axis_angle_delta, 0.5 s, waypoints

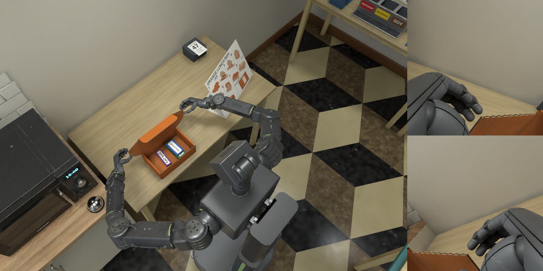R 615 -256 976, 20 93 -31, 98 -21 0, 25, tips 13 22 104, 18 60 105, 3 61 105, -10 61 102, -23 63 92. L 645 111 976, 5 -95 -31, -100 -5 0, 27, tips 13 -21 104, 17 -60 105, 3 -60 105, -11 -61 102, -23 -63 91. Base. Camera -134 371 2437, 34 -35 -87, -74 -67 -2

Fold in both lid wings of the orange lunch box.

right position: 0.3 1.8 -0.6; rotation: 0.03 0.04 -1.00 1.6; gripper: 1.8; thumb: 0.0 0.2 0.0; index: 0.0 -0.5 0.0; middle: 0.0 -0.6 0.0; ring: 0.0 -0.9 0.0; little: 0.0 -0.8 0.0
left position: 0.2 -1.8 -0.6; rotation: 0.03 -0.02 1.00 1.3; gripper: 1.8; thumb: 0.0 -0.4 0.1; index: 0.0 0.5 0.0; middle: 0.0 0.7 0.0; ring: 0.0 0.9 0.0; little: 0.0 0.9 0.0
base: 0.0 0.0 0.0
